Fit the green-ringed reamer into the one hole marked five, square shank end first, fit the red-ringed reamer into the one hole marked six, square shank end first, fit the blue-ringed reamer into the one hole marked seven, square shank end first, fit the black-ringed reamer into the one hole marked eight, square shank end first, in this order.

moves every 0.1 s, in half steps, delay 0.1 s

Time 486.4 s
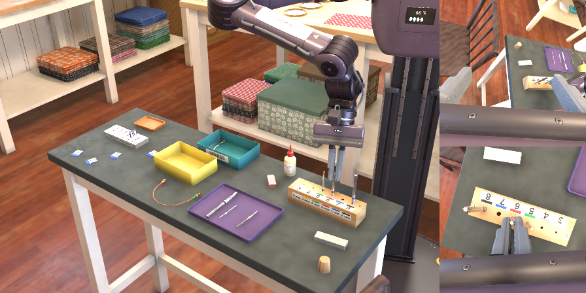C531 R556672493489593466404500529004e499582547 L617624460425559470441461570110e727620509

R501500502500500500509
R501498502
hold
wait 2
R501496502
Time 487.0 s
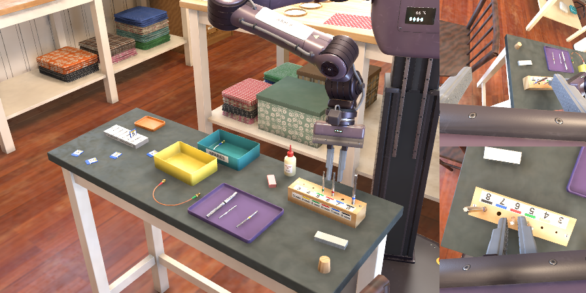C531 R556672493489593466404500529013e499582547 L617624460425559470441461570110e727620509

R501488504
R502476506
R501464509
R503456510
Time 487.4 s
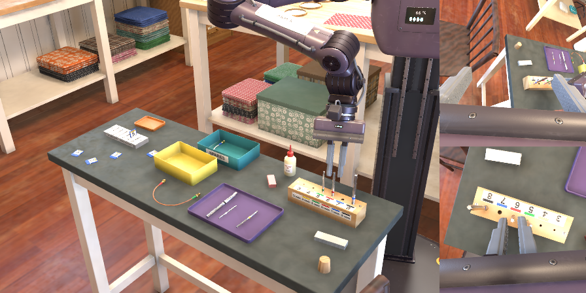C531 R556667494489593465404500529013e499580548 L617624460425559470441461570110e727620509

R503452510
R506452505e502468489
R517462493e513460466
R531474478e525460445
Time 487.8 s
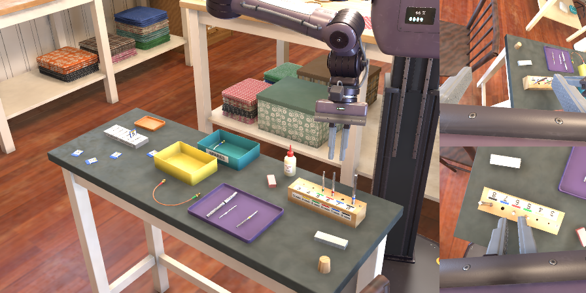C531 R558657494490593465404500529013e500574545 L617624460425559470441461570110e727620509

R537486466e533460437 Le498502497
R536500462e540462435
R527514469e531482454
R515524480499500498500
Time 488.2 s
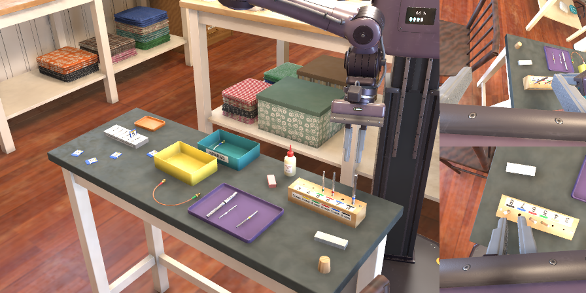C531 R565657486489593466404500529013e507567532 L618624460425559470441461570110e727620509

R504534492
R499534496
R498532497
R498530497
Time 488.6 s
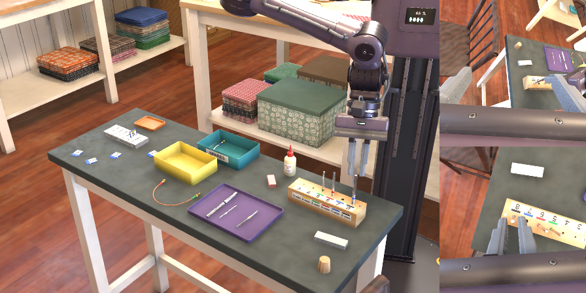C531 R566665484490593465404500529013e508571530 L617624460425559470441461570110e727620509

R500524497
R500516500e499516498
R498506501e497512502
Re500508500
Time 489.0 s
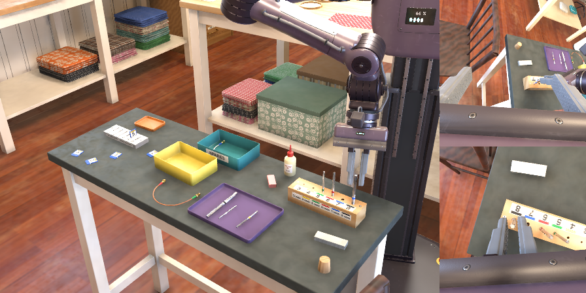C531 R565669484490593465404500529013e508574530 L617624460425559470441461570110e727620508

hold
R501500502500500500487
hold
hold
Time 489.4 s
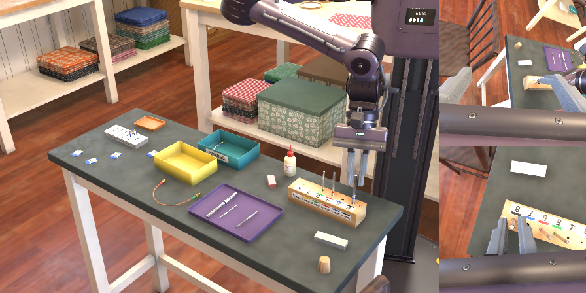C531 R565669484490593465404500529013e508574530 L617624460425559470441461570110e727620508

hold
hold
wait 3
R500488503
R500476503
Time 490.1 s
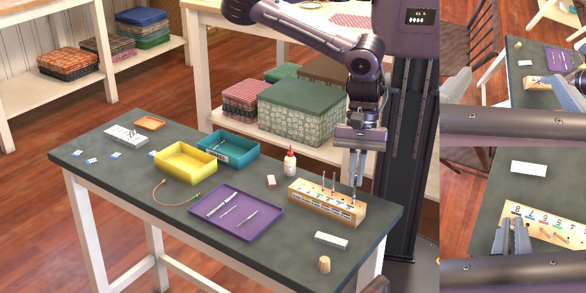C531 R565669484490593465404500529005e508574530 L617624460425559470441461570110e727620508

R500466503
R500460503
R495462506
R488468511
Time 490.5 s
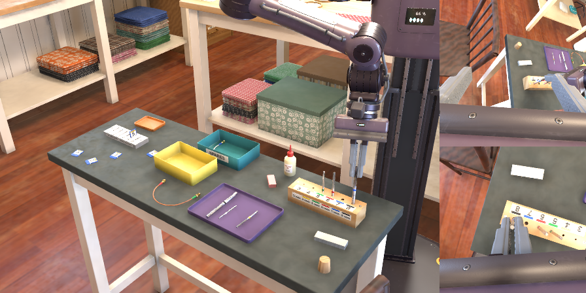C531 R565661484490593465404501529005e507570532 L617624460425559470441461570110e727620508

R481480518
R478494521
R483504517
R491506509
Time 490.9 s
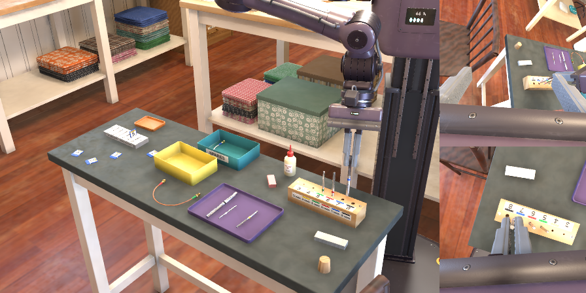C531 R561658487490593465404501529005e503570538 L617624460425559470441461570110e727620508

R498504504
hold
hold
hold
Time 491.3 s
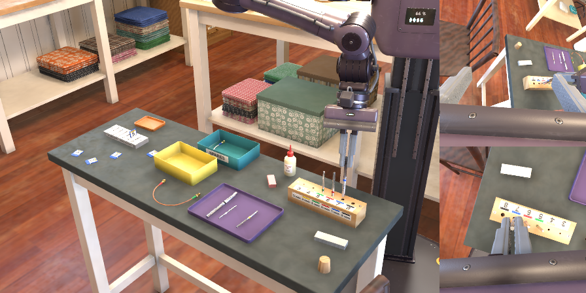C531 R560659488490593465404500529005e503570538 L617624460425559470441461570110e727620508

R500496500
R499494498
hold
hold
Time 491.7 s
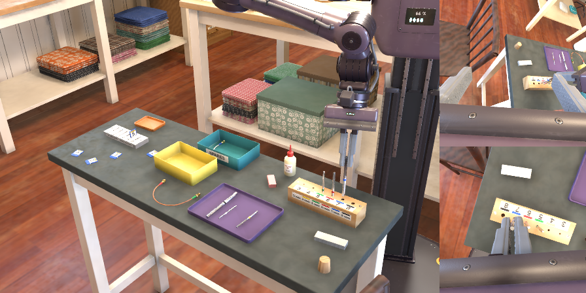C531 R560658487490593465404500529005e503570538 L617624460425559470441461570110e727620508

hold
R500502503
R500506503
R500508500
R500506500
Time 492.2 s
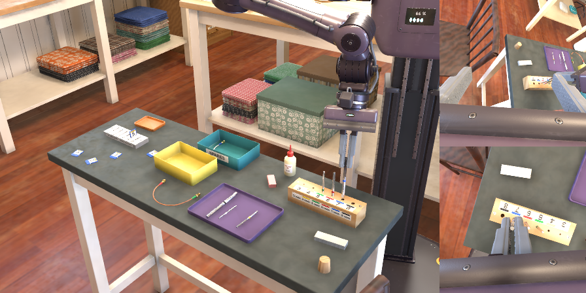C531 R560660487490593465404501529005e503571538 L617624460425559470441461570110e727620508

R500506503
R501506504
R500508503
R501508502
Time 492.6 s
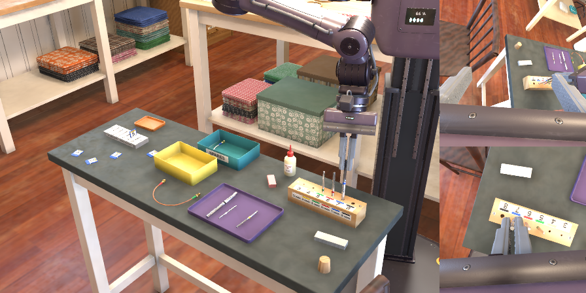C531 R560661487490593465404500529005e503572538 L617624460425559470441461570110e727620508

R501508502
R501508502
R500510503
R500510503
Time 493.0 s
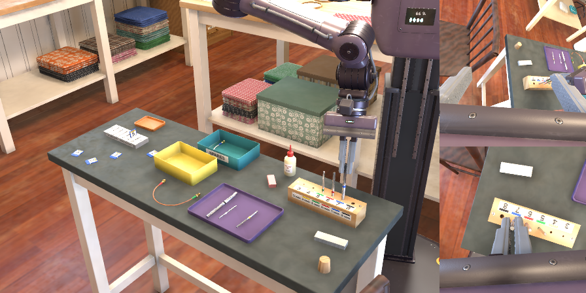C531 R560664487490593465404500529005e503573538 L617624460425559470441461570110e727620508

R500510503
R501508502
R501508502
R501510502
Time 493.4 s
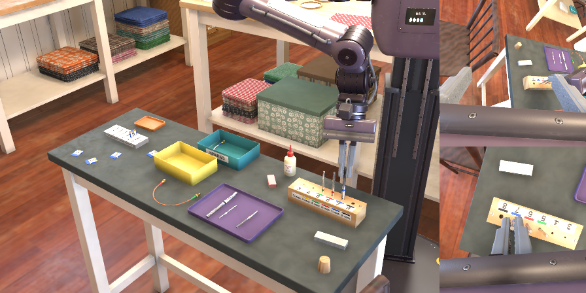C531 R560666487490593465404501529005e503574537 L617624460425559470441461570110e727620508

R500510503
R500510503
hold
R501502502
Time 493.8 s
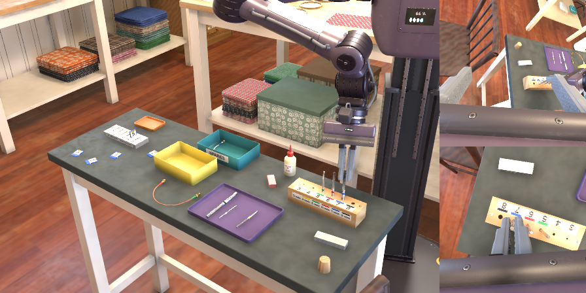C531 R560668487490593465404501529005e503575537 L617624460425559470441461570110e727620508

hold
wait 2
R500498503500500500510
R500498503500500500508
hold
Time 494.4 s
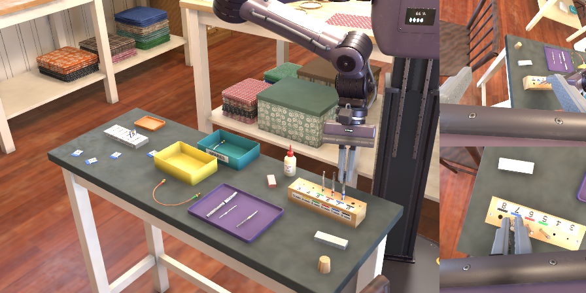C531 R560668487490593465404500529007e503575537 L617624460425559470441461570110e727620508

hold
hold
hold
R501492502e503488493
R501478504e501482494
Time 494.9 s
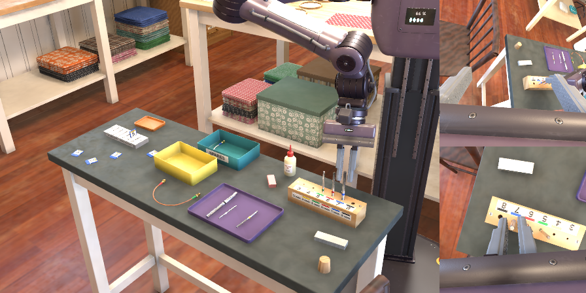C531 R560668487490593466404500529013e504574537 L617624460425559470441461570110e727620508

R503460508
R504442512
R490430514504502502500e498454511
R468422513512506503500e501426519
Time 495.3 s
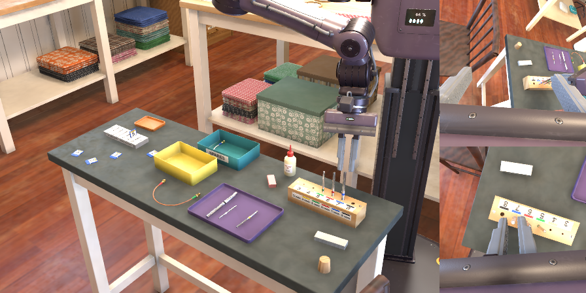C531 R560658489490593466404500529013e503567539 L617624460425559470441461570110e727620508

R438436510525512504505e499416530
R406464506536516502500e497446534
R387486504540518498508e493468532
R381502506537520493500e498484518
